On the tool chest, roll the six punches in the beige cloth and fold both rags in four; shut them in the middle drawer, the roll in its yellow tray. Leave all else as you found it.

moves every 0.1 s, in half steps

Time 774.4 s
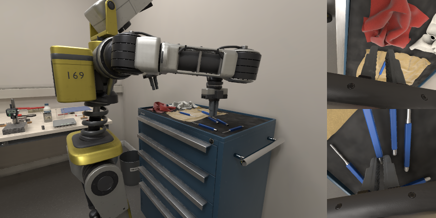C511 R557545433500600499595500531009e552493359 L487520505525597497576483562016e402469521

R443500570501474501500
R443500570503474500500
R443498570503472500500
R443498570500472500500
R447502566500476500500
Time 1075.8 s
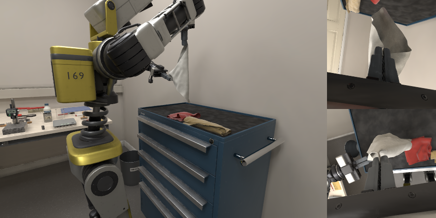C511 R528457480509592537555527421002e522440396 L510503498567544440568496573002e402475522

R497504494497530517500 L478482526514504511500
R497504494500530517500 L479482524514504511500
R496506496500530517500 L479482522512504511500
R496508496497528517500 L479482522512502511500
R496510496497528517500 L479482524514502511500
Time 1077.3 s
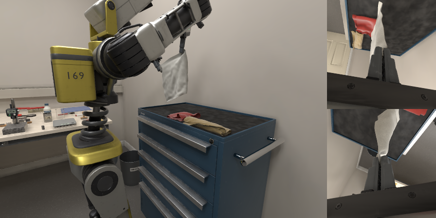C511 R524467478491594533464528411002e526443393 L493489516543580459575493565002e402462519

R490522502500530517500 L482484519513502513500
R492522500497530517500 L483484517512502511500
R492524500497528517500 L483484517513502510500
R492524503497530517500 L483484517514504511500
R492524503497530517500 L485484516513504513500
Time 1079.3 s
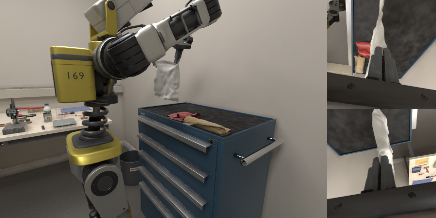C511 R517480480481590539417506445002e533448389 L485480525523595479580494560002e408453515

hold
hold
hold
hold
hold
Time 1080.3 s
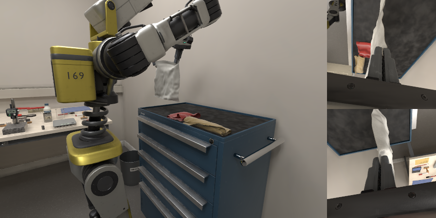C511 R517480480481590539417506445002e533448389 L485480525523595479580494560002e408453515

hold
hold
hold
R487510487497498500500 L484510490499500501500
R470520476496496501500 L469520481497500503500
R461522471494496503500 L459522477496502504500
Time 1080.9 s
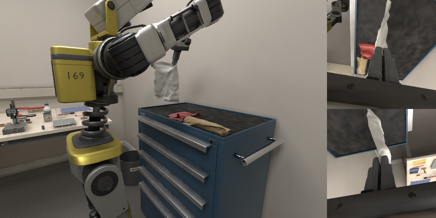C511 R513483477479590538417504444002e534448387 L481483522522595478580496560002e404454516

R461522471496496504500 L459522477496502504500
R463522472496496504500 L461524477496502504500e463518501
R466522472 L463524475496502504500
R473520476496498501500 L470520479
R481518482 L477516486
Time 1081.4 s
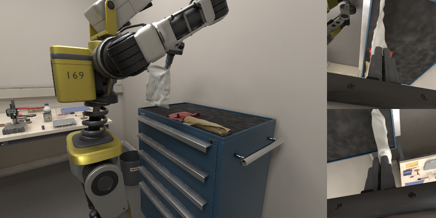C511 R504488471475590535418500442002e536448383 L472489516518595475581500559002e395460516

R487516487 L484514490
R488516486 L486516489
R488516486 L484516488
R490516487 L486514492499500501500
R497518494 L494518497
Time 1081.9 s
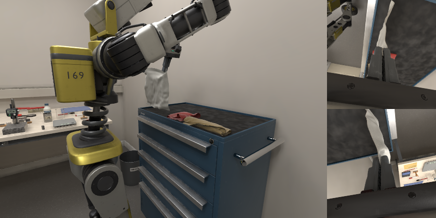C511 R500493468475590535418500442002e537448381 L468492513518595475581500559002e391464516

R507522501497498500500 L504522504497502503500
R511524505496496501500 L509522508496502504500
R513524507496496501500 L510522510
R513522507496498501500 L509522508497502503500
R513522507497498503500 L509522508497502503500
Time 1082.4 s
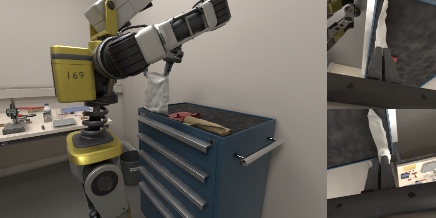C511 R503499470472590532419496441002e539452383 L470498515514595472582504557002e393464517

R519526510497496503500 L516526512497502503500
R524530515 L522528518497500503500
R527530518497498500500 L524530521497500503500
R527530518497498500500 L524530521
R529532516497498500500 L526530519499502501500
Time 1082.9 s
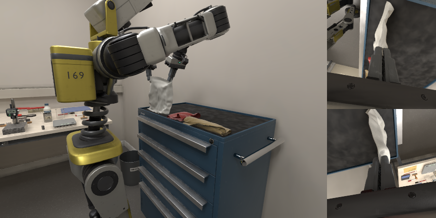C511 R508506475469590531420493440002e540458387 L476506520512595470582508556002e400464519

R529532516497498500500 L524532518
R529532516 L526532519
R527532518 L524530521
R527532518 L526530522500500500500
R529530519 L526532522
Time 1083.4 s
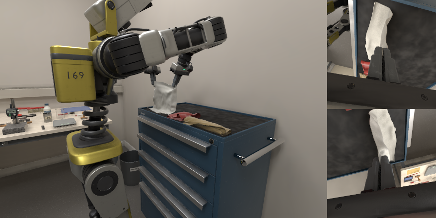C511 R515514480468590530421492440002e540464391 L483514525511595470583509556002e407464520

R530532518 L526532522
R529532516 L524532521
R529532516 L526532519
R529530519 L526530519
R529530519 L526528522
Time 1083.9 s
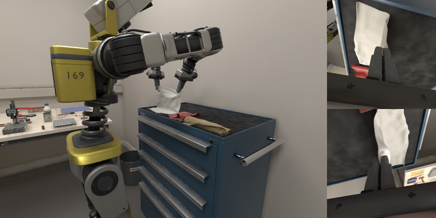C511 R522523485468590530421492440002e539470396 L490523530510595470583509556002e416466521

R529528519500500497500 L526526522501498499500
R527526518501500496500 L524526521503498497500
R529526516501500496500 L524526521
R530526518501500496500 L526526522501498496500
R530524518501500496500 L524526521501498496500
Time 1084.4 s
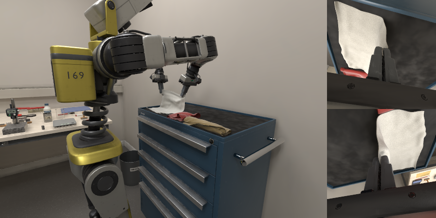C511 R529529490470590531420494440002e537476401 L497530535513595471582506557002e424469521

R519516510 L514516514
hold
hold
hold
hold
hold
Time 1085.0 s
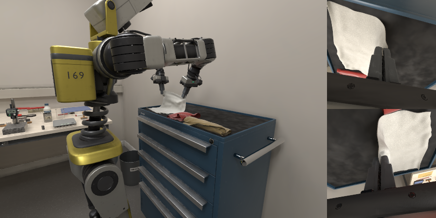C511 R530531491470590532420495440002e536477403 L498531536513595472582505557002e426470521

R503500500e500514500
Re503532500
Re504540499
Re503540497
R503502497e499542501 L500502500e500502500
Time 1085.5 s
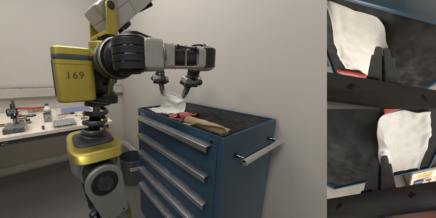C511 R531531492471590532420495440002e537483403 L498531536513595472582505557002e426470521

Re496554504 Le503498500
Re492550506
Re490536507
Re486538512
Re485536510
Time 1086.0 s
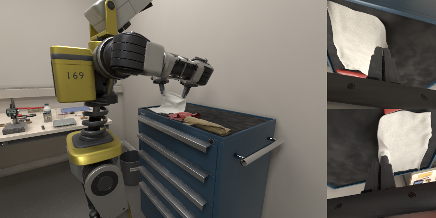C511 R531531492471590532420495440002e535496405 L498531536514595472582505557002e426469521

Re480536514
Re479534513
R493500493501502496500e489536500 L491500497503498497500
R483498486505506489500e505538480 L479498490507496490500
R476496482508508486500 L470496485511494486500
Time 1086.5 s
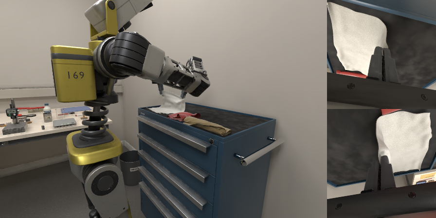C511 R528530490476590536418501442002e532506405 L495531535518595475581500558002e421469521

R471498481508508486500 L470496482510494484500
R471502481508508486500e507536473 L471502484508494486500e426520501
R473510479508508486500e502540474 L473508482508494486500e429528501
R473514476508508486500 L471512481510494484500
R471514475508506486500 L473512479511494486500
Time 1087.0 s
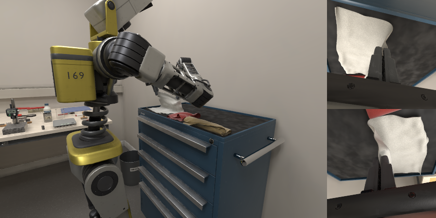C511 R521532485491589545415517450002e533516397 L488532530532594486577483562002e402473521

R470514476510506487500 L473512479511494486500
R471514478510508487500 L473512482510494484500
R473516479507508487500 L474516481508494486500
R476522479507506487500 L476520482508494486500
R477526481507506487500 L478522482508494486500
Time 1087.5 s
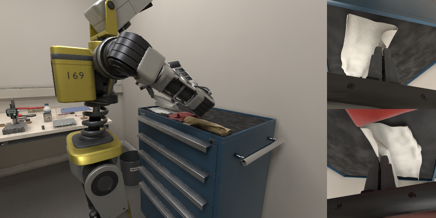C511 R514536479505585553415531457002e533523391 L481537525544590496570468563002e387480518

R478526482505506489500 L480522483508494489500
R478526482505506489500e483534486 L479522485508496489500
R478526482507506487500e469548486 L479524485507496487500
R479524485507506490500e467546488 L480524486507496487500
R484522488504504493500e474534489 L484520488506496491500
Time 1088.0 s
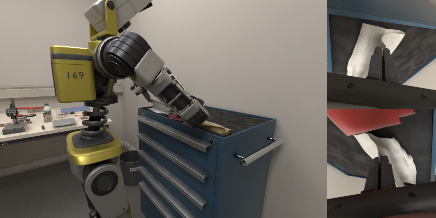C511 R508542475516580558416542465002e528533387 L476543521553584504564456563002e376488513

R488522489503504494500e480528489 L487518490504496493500
R490522490503504494500e481524490 L490520490504496493500
R487522490503502491500e480524489 L489520492504498493500
R487520490503502491500e480522489 L490518493504498493500e484502488
R490516493e486516492 L491514494
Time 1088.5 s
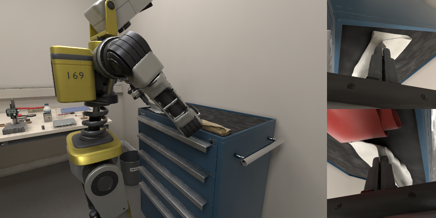C511 R506548473522577560418548469002e522540384 L474548518558581509560450563002e371490509

L494506497501498499500
R497502500500500500500
R499500499
hold
R497506497 L497504497
R496510496 L496508496
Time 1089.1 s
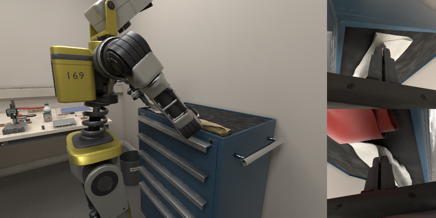C511 R505548473522577560418548470002e521541383 L473548518558581510560450563002e371490509

R496514496 L493512496
R494514497 L491512494
R496512496 L494510494
hold
hold
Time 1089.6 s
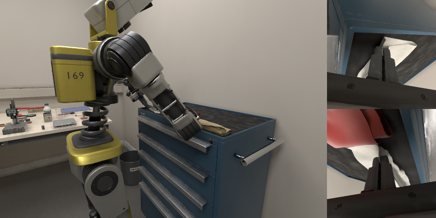C511 R505551472522576560418548470002e520542382 L472551517558581510560450563002e370491508

R499502499499500499516 L499500501500500500516
L499498501
R496498499 L497498497499500499500
R493494496 L494494494
R491492492499498501500 L490490496
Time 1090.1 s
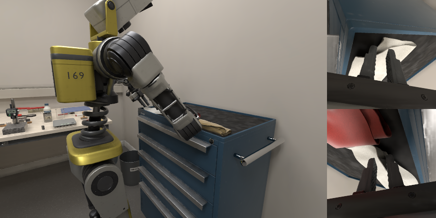C511 R504550471523577560418548470018e520542382 L471550517558581509559450563018e369491507

R493484485 L484484496499500501500
R495478482499498501500 L483478495497502503500
R495474479499498504500 L481474493497502503500
R497474480496496504500 L484474496499504504500
R507472481490486499500 L493480502503512508500
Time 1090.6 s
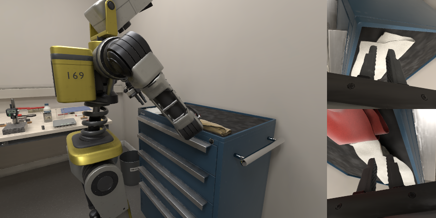C511 R503544466519578559417546467018e522541382 L467544516557582507562452562018e364493503

R518472481487476493500 L504488504507522513500
R525472480486470492500 L510492507510528515500
R525470480484468493500 L511490508512528514500
R524470481484470493500 L510490507510528513500
R525470480484470493500 L510490507510528513500
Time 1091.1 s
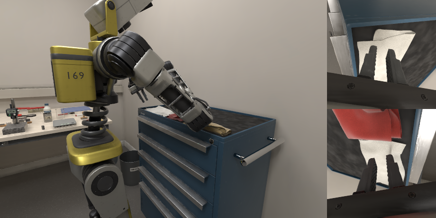C511 R508536461510585552433544441018e530533382 L469541517547588502580456541018e371489509

R525470480484470493500e537456497 L509492508510528515500
R525470480484468493500e544444492 L510490510510528515500
R525470480484468493500e545438491 L509490508512530514500
R524472478486470492500e542438485 L509490508512530514500
R524480478489468492500e539438474 L509490508512528514500
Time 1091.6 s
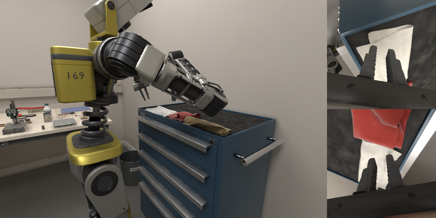C511 R515528455503591541457538418018e541519380 L471539520535594500593465513018e380486515

R525490477493466490500e536442463 L510490510510528513500
R525496477494466492500e530452460 L510490510510528513500
R522496477494464492500e521468464 L509490508510526513500
R524494478496464490500e511482474 L506494506506516508500
R525494477496466490500
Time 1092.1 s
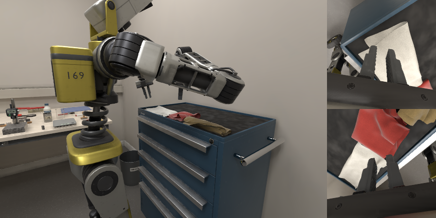C511 R522526449498593535489535407018e548508370 L473536522525597501596475489018e388482518

R524494476494466492500
R524496476494464492500
R525496477496464490500
R524496478496464490500
R524494478494466489500
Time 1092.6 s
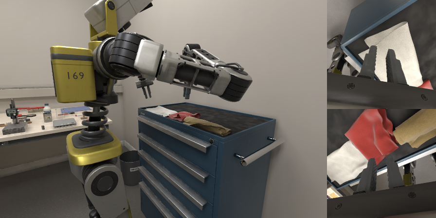C511 R528525443495595530523530408018e549505364 L473536522525597501596476489018e388482518

R525494477494466489500e507478479
R524496476494464492500e508468474
R524496476494464492500e507474476
R525494477496464490500
R525494477496464490500
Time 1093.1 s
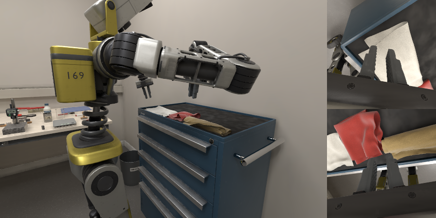C511 R535524436495597524555522420018e551499359 L473536522525597501596476489018e388482518

R525494477494466492500
R525496477494466492500e504472479
R519498483496464493500e504472479
R514498486497464494500
R511500488497464494500
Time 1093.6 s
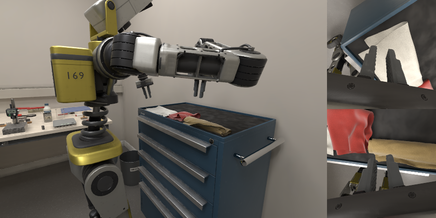C511 R541523431495598518580514442018e552494354 L473536522525597501596475489018e388482518

R513500490497464494500
R511500488499464496500
R511500488499464496500
R513500487496466496500
R514500488496466496500e501486490
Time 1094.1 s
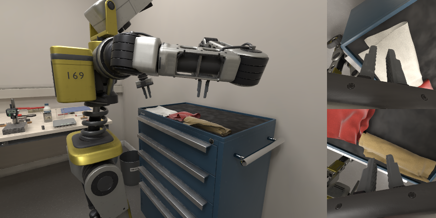C511 R544523428494599514595509471018e552494353 L473536522525597501596475489018e388482518

R513500490499464496500e501478487
R511500488499464496500e500484494
R511500488497464494500
R513500487497464494500
R513502487496464496500
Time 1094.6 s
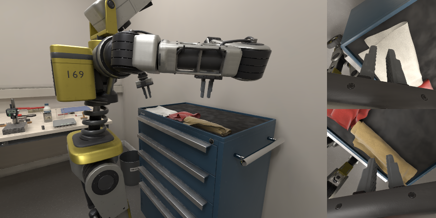C511 R547523425495599509600505505018e552491351 L473536522525597501596475489018e388481518

R513500490497468497500e500490494
R506500494499480499500e501488496
Le499502499
R500500500
hold
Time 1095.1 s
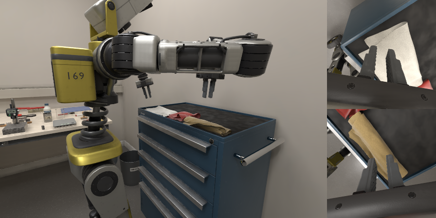C511 R549522423495600507598503521018e552488350 L473536522525597501596475489018e388481518

L499502499
R501500499500498500500
R504500496500484497500
R510500490499472496500
R514500488497466494500
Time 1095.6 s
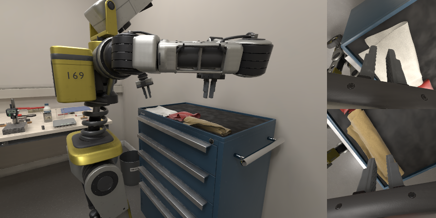C511 R550523422496600506595502531018e552488350 L473536522525597501596475489018e388481518

R513500490499466496500e501482493
R508500494499478499500
R503498497
hold
hold
